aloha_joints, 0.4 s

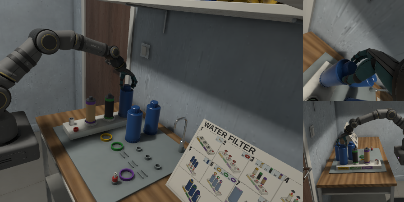R joints -15 42 -8 65 -10 38 25, 664 92 225, 0 -1 -100, 99 -13 1, 52, tips 13 7 105, 21 71 106, 5 72 106. Torso joints 573. Base. Camera 66 -805 608, 61 69 -39, 78 -62 12
[-0.269, 0.727, -0.139, 1.135, -0.175, 0.672, 0.428, 0.65, 0.013, 0.007, 0.105, 0.021, 0.071, 0.106, 0.005, 0.072, 0.106, 0.573, 0.000, 0.000, 0.000]

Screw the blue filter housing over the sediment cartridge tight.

[-0.024, 0.729, 0.146, 1.130, -0.044, 0.642, -0.095, 0.65, 0.013, 0.006, 0.105, 0.021, 0.071, 0.106, 0.005, 0.072, 0.106, 0.573, 0.000, 0.000, 0.000]
